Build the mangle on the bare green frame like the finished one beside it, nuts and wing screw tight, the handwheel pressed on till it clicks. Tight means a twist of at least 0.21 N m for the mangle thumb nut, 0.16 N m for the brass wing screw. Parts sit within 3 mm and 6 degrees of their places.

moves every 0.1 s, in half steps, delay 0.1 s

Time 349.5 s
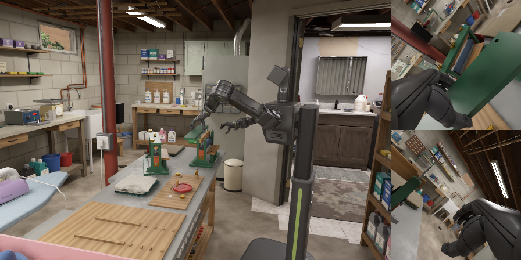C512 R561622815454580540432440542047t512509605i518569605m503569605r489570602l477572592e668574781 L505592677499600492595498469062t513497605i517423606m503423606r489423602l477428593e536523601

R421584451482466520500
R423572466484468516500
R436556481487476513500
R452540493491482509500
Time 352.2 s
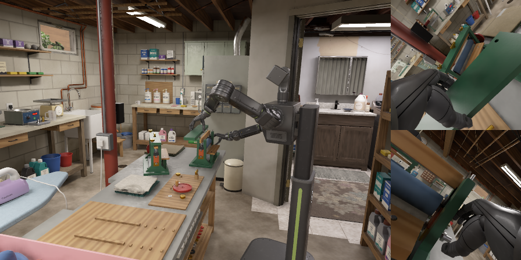C512 R540641803434574513432434533047t512509605i518569605m503569605r489570602l477572592e652596775 L505592677499600492595498469062t513497605i517423606m503423606r489423602l477428593e536523601

R501496490
R501496492
Ri501499500
hold
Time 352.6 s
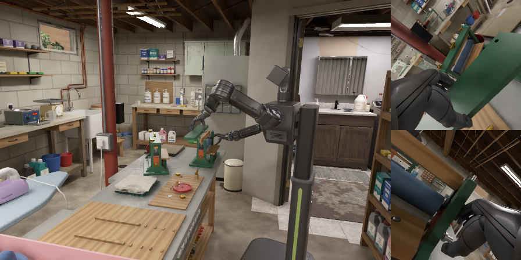C512 R540641802434574513432434533048t512509605i517570605m503569605r489570602l477572592e652596775 L505592677499600492595498469062t513497605i517423606m503423606r489423602l477428593e536523601

Lt501456489i500525498
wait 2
R505496511i502499500
R512494521502500500500e502502498
R528488517506500505500
R546480501511498509500i499500500
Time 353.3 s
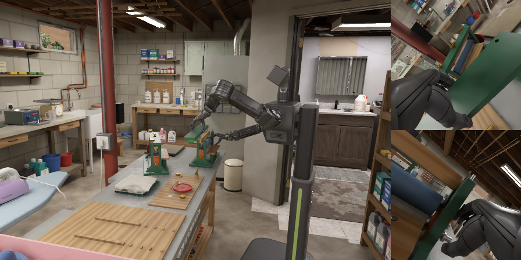C512 R540641804434574513432434533047t512509605i518569605m503569605r489570602l477572592e652596775 L505592677499600492595498469062t513497605i518423606m503423606r489423602l477428593e536523601

R561466472518496516500
R566452447526494523500
R547442417531494526500
R522438392533494528500
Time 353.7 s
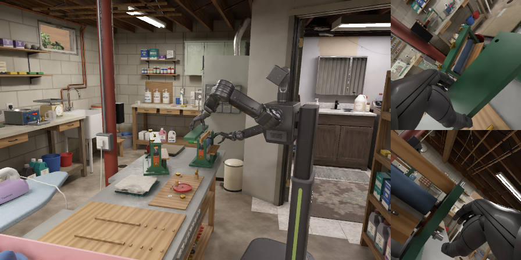C512 R547638803430570517436429528047t512509605i518569605m503569605r489570602l477572592e661594775 L505592677499600492595498469062t513497605i518423606m503423606r489423602l477428593e536523601

R495438377533494530500
R478440373531494532500e489524491
R463450375522494537500
R450460382512494541500
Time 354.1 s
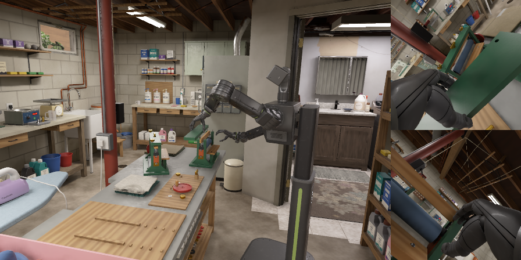C512 R549627784419552527449415510047t512509605i518569605m503569605r489570602l477572592e666595774 L505592677499600492595498469062t513497605i518423606m503423606r489423602l477428593e536523601

R441472393503492545500
R436480403499492542500
R444488420498494536500
R457490437499496528500
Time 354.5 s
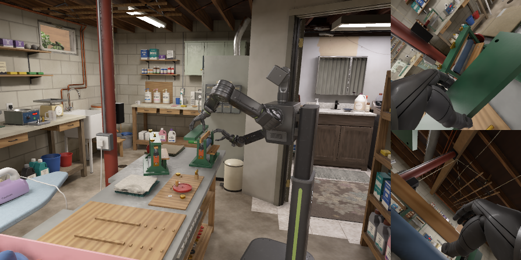C512 R540621767409531526469405504047t512509605i518569605m503569605r489570602l477572592e656605769 L505592677499600492595498469062t513497605i518423606m503423606r489423602l477428593e536523601

R474494461500498518500
R488496479499498510500
hold
hold
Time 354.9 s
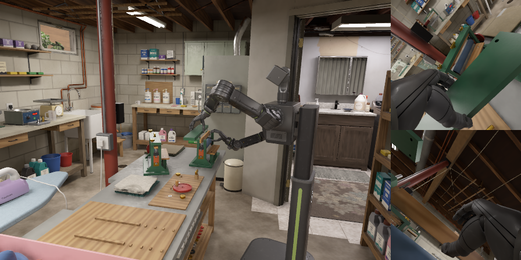C512 R534619759405520525481402504047t512509605i518569605m503569605r489570602l477572592e649611765 L505592677499600493595498469062t513497605i518423606m503423606r489423602l477428593e536523601

hold
R502498500
hold
R502500502
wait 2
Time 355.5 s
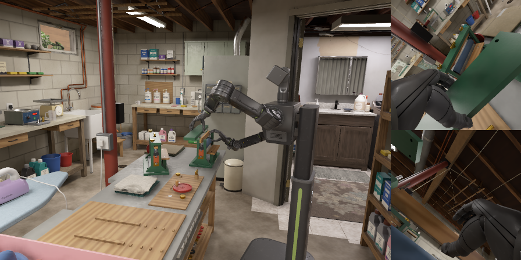C512 R533620759405519524482402504047t512509605i518569605m503569605r489570602l477572592e649611765 L505592677499600493595498469062t513497605i518423606m503423606r489423602l477428593e536523601

hold
hold
R489500505501500506500
R475502507503500512500
R461504510504500517500
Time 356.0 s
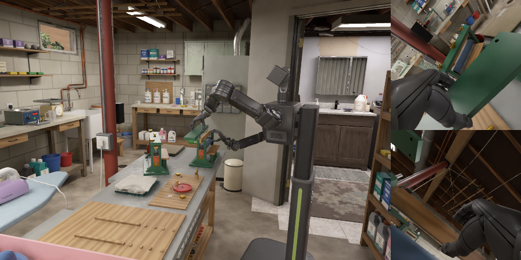C512 R532620759405517524483402504047t512509605i518569605m503569605r489570602l477572592e648611765 L505592677499600493595498469062t513497605i518423606m503423606r489423602l477428593e536523601

R455502509504500515500
R457502509
R463498508
R477498506
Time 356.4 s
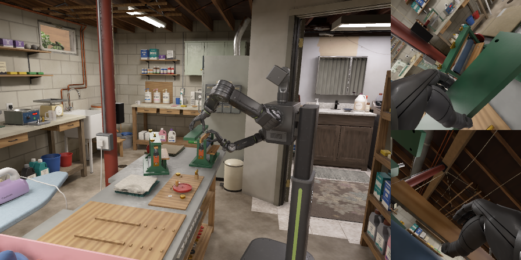C512 R525620761403510524490400502047t512509605i518569605m503569605r489570602l477572592e640613762 L505592677499600492595498469062t513497605i518423606m503423606r489423602l477428593e536523601

hold
R498498500
hold
hold
Rt500503500i500497500m500497500r500497500l500498500 Lt502456489
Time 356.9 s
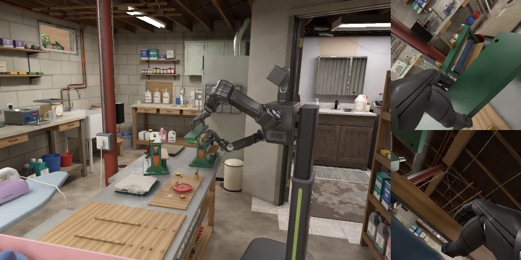C512 R522620762403510524491400502047t512509605i518569605m503569605r489570602l477572592e636613761 L505592677499600493595498469062t513497605i518423606m503423606r489423602l477428593e536523601

Rt500505500i500495500m500495500r500495500l500495500
Rt500505500i500495500m500495500r500495500
Rt500504500i500495500m500495500r500495500l500496500
Rt500504500i500495500m500495500r500495500l500496500
Rt500504500i500495500m500495500r500495500l500495500
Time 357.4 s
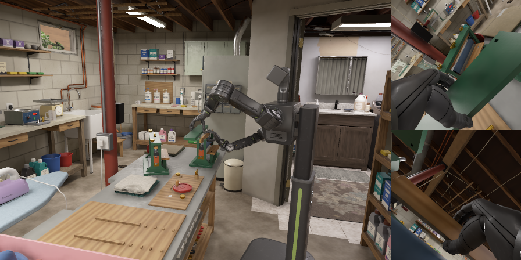C512 R522620762404510524491400502037t513514605i518563605m504564605r489564602l477567592e636613761 L505592677499600493595498469062t513497605i518423606m503423606r489423602l477428593e536523601

Rt500504500i500500499m500500499r500495500l500496500
Rt500504499i500497499m500498499r500499500l500494500
Rt501513497i500492498m500496498r500498499
Rt502521494i500487497m500493498r500496499
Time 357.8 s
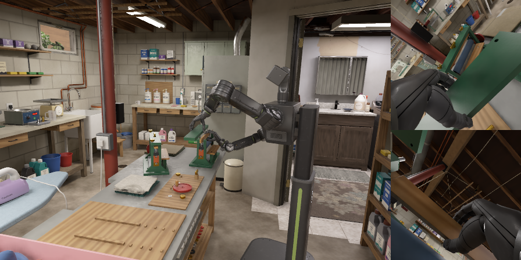C512 R522620762404510524491400502034t513516605i518562605m503562605r489561603l477561592e636613761 L505592677499600493595498469062t513497605i518423606m503423606r489423602l477428593e536523601

Rt502523493i500486497m500492498
R504488498l500499500
R506476499t502522494i499486497
R506466499i499487497
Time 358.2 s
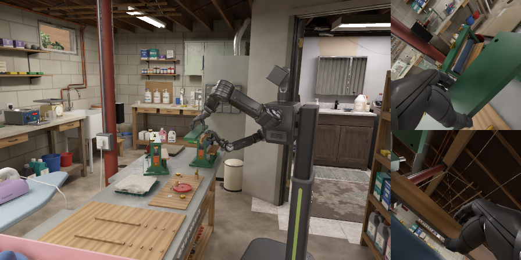C512 R522620762404510524490400502031t513518604i518561605m503561605r489561602l477558592e636613761 L505592677499600493595498469062t513497605i518423606m503423606r489423602l477428593e536523601

R506460497r501496499
R506456497
R506456499
R506468499
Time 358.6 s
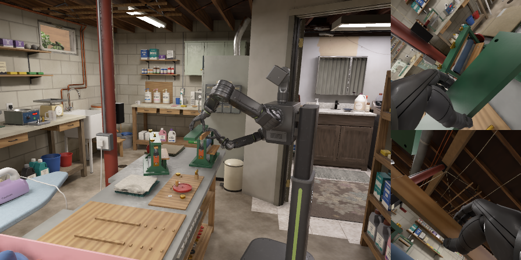C512 R523615762404510524490400502031t514517604i517561605m503561605r490560602l477557592e638612762 L505592677499600493595498469062t513497605i518423606m503423606r489423602l477428593e536523601

hold
Rt500523493
hold
hold
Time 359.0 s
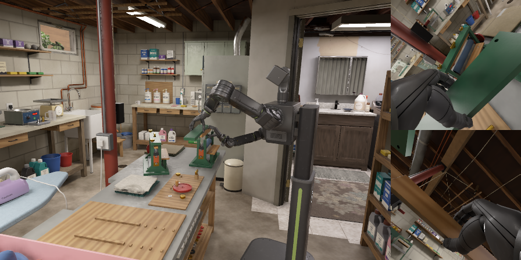C512 R523611762404510524490400502031t514517604i517561605m503561605r490560602l477557592e639611763 L505592677499600493595498469062t513497605i518423606m503423606r489423602l477428593e536523601

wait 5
R504488498500500484500
R506480499499498470500e525476525
R508474499497498457500e533470530
R508476497493498455500t499523493e527466529
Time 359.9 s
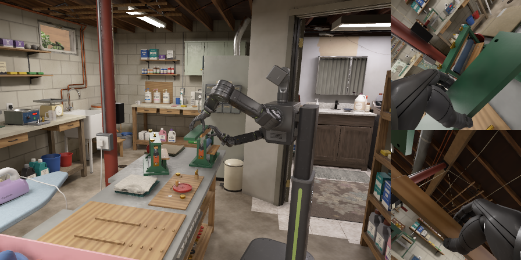C512 R523610762404516525484401502031t514517604i517561605m503561605r490560602l477557592e641610765 L505592677499600493595498469062t513497605i518423606m503423606r489423602l477428593e536523601

R507480495491498453500
R503484494489498453500
R501486494487498452500
R500490496487498452500
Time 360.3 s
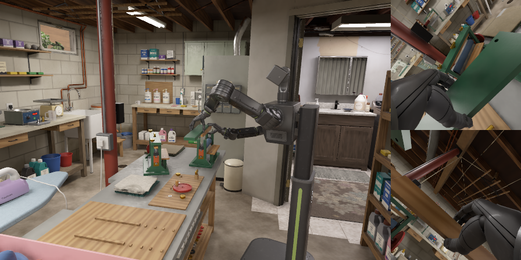C512 R524608762412542523459409507031t513517604i517560605m503561605r490560602l477557592e645604770 L505592677499600492595498469062t513497605i518423606m503423606r489423602l477428593e536523601

R500492498487498452500
R500492500487498452500
R500492500487500452500
R500492500487500452500
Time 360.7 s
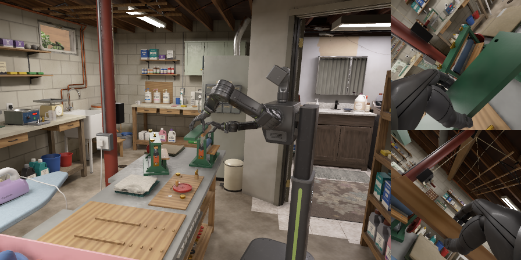C512 R524608761426564518437423512031t513517604i517560605m503561605r490560602l477557592e643592776 L505592677499600492595498469062t513497605i518423606m503423606r489423602l477428593e536523601

R500494500487500450500
R500494500487500450500e460418514
R498494498487498450500
R498494500487500452500
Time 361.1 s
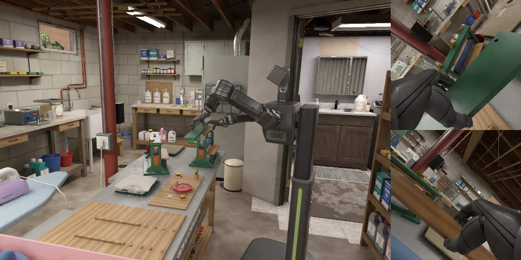C512 R524608762446583513419444517031t513517604i517560605m503561605r490560602l477557592e637580779 L505592677499600492595498469062t513497605i518423606m503423606r489423602l477428593e536523601

R498494500487500452500
R496498500487500452500
R496502500487500452500
R494506499487500452500
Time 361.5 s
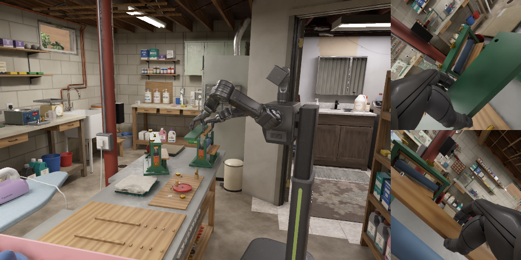C512 R523608762470595507407469520031t513517604i517560605m503561605r490560602l477557592e630569779 L505592677499600492595498469062t513497605i518423606m503423606r489423602l477428593e536523601

R494508497487498452500e438466477
R494508497489498455500e439470473
R496504498491498469500
R498498496496500483500
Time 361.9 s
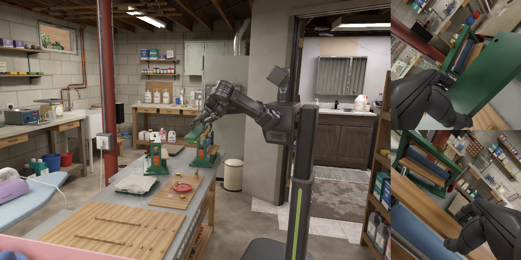C512 R523610762496600500402496521031t513517604i517560605m503561605r490560602l477557592e621564776 L505592677499600492595498469062t513497605i518423606m503423606r489423602l477428593e536524600

R502498498
hold
hold
R502498498500500500500
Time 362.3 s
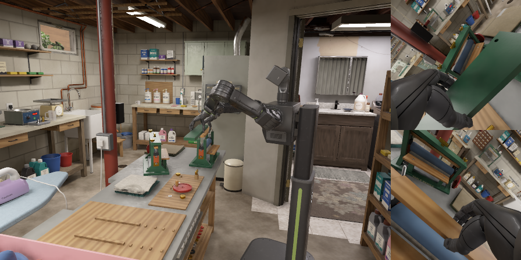C512 R523610762503600499402504521031t513517604i517560605m503561605r490560602l477557592e618562775 L505592677499600493595498469062t513497605i518423606m503423606r489423602l477428593e536523600

R502498498
hold
R502500498500502498500
R502506496
R500512496500504496500 Lt500457489i499526498r501508501
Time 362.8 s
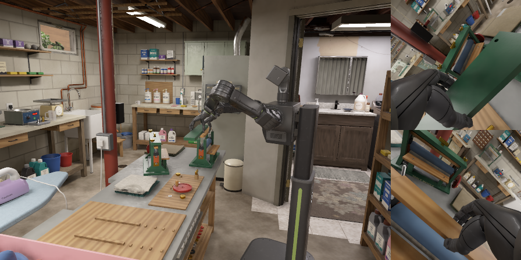C512 R522611762504600498402504521031t513517604i517560605m503561605r490560602l477557592e618562774 L505592677499600493595498469062t513497605i518423606m503423606r489423602l477428593e536523600

R500516496
R502514498
Rm501494499r500497499 Lr501506500
hold
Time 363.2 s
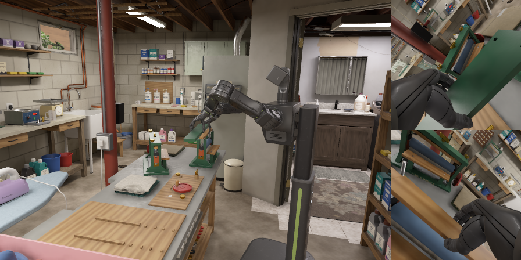C512 R522613761506600498403506522031t513517604i517560605m503561605r490560602l477557592e617563774 L505592677499600493595498469062t513497605i517423606m503423606r489423603l477428593e536523600

hold
hold
R504500498
R504502500500500502500
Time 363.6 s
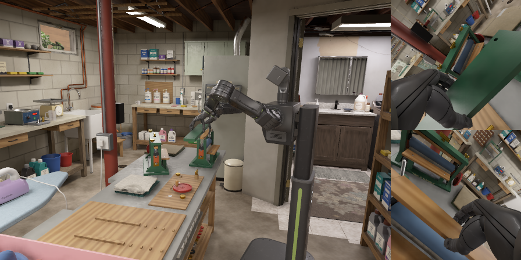C512 R522613761506600498403506523031t512517604i517561605m504561605r490561602l477557592e617564774 L505592677499600493595498469062t512497605i517423606m503423606r490423603l477428593e536523600

R504506500
R504508500
R502508498
R502508498
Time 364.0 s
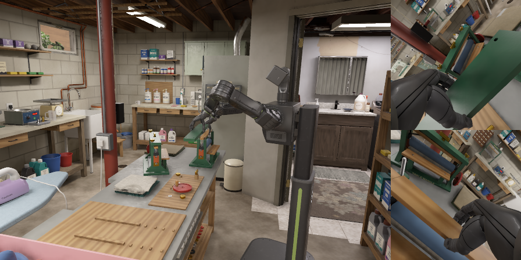C512 R522615762505600498403505522031t512517604i517561605m504561605r490561602l477557592e617564774 L505592677499600493595498469062t512497605i517423606m503423606r490423603l477428593e536523600

R502508498
R504506498
R504504498
hold
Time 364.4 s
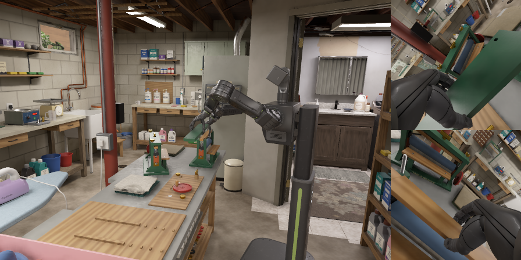C512 R522616761505600498403505523031t512517604i517561605m504561605r490561602l477557592e617565774 L505592677499600493595498469062t512497605i517423606m503423606r490423603l477428593e536523600

hold
hold
R502502498
R502508498 Lt502456489r500506500
R502514498
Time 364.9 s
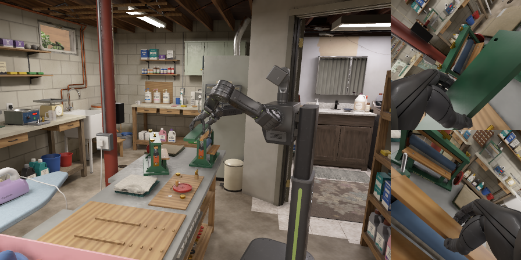C512 R522617761505600498403505523031t512517604i517561605m504561605r490561602l477557592e617565774 L505592677499600493595498469062t512497605i517423606m503423606r490423603l477428593e536523600

R504516498
R504518498
R504516500
hold
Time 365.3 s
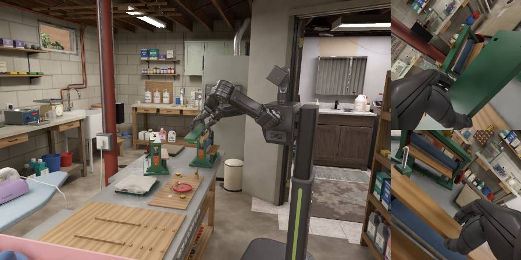C512 R522620761505600498403505523031t512517604i517561605m504561605r490561602l477557592e617567774 L505592677499600493595498469062t513497605i517423606m503423606r489423603l477428593e536523600

hold
R504502498
hold
R502502498
hold
R502498500
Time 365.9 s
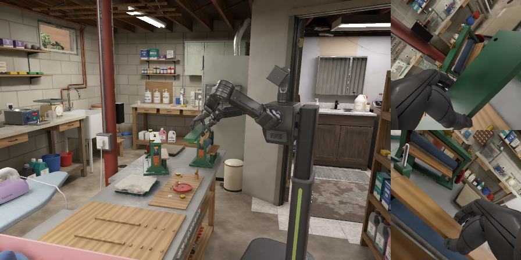C512 R522621761505600498403505523031t512518604i517561605m504561605r490561602l477557592e617567774 L505592677499600493595498469062t513497605i517423606m503423606r489423603l477428593e536523601

Rt501522494
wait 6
Rt501516497i500491499m500495499r500498500
Rt500505500i500497500m500499500r500499500
Rt500499500i500501500m500501500r500501500l500501500
Rt500499500i500501500m500502500r500501500l500502500
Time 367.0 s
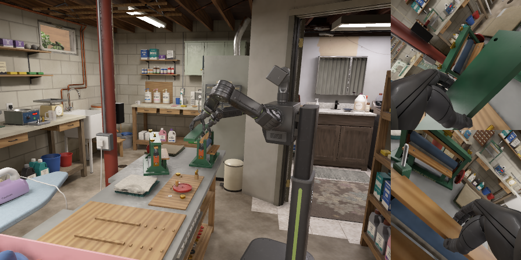C512 R522621762505600498403505523033t513516605i518561606m504561606r489561602l477557592e617567774 L505592677499600493595498469062t513497605i517423606m503423606r489423603l477428593e536523600

Rt500499500i500502500m500502500r500502500l500503500
Rt500498500i500502500m500503500r500503500l500503500
Rt500494500i500506500m500506500r500506500l500508500
Ri500506500r500506500l500509500
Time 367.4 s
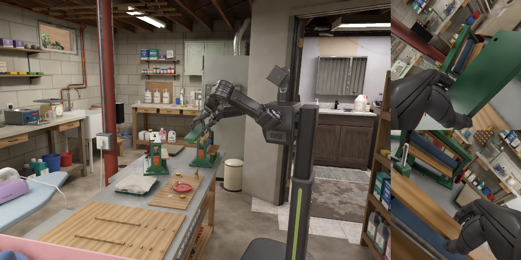C512 R522621762505600498403505522038t513514605i518564606m504564606r489564602l477561592e617567774 L505592677499600493595498469062t513497605i517423606m503423606r489423603l477428593e536523600

hold
Rl500505500
Rr500501500
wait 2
R504488498
